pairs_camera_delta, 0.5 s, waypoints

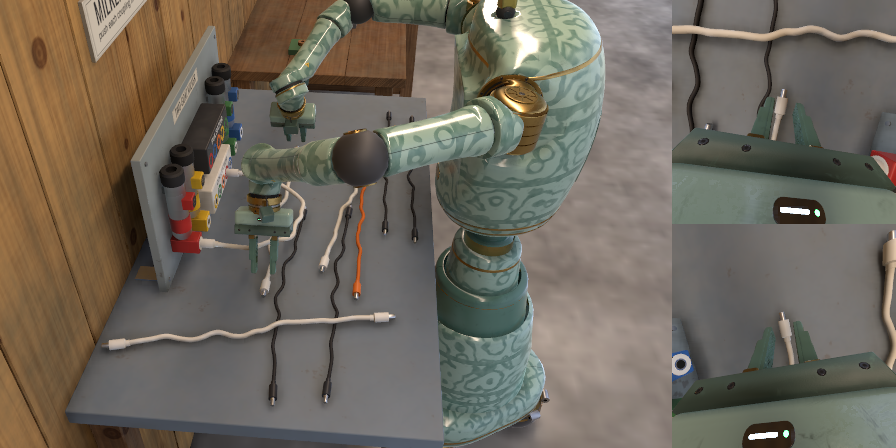R -105 -231 1725, 2 43 90, 100 6 -5, 27. L -148 88 1338, -4 97 26, -100 -6 6, 27. Base. Camera 983, 1 -77 -64

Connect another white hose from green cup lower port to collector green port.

R: position x=-3 y=+40 z=+33 rotation rx=-0.1 ry=+0.7 rz=+0.9 | L: position x=-2 y=+37 z=+35 rotation rx=-0.1 ry=-0.9 rz=-0.7 | base forward=+0 left=+0 turn_left=+0.0
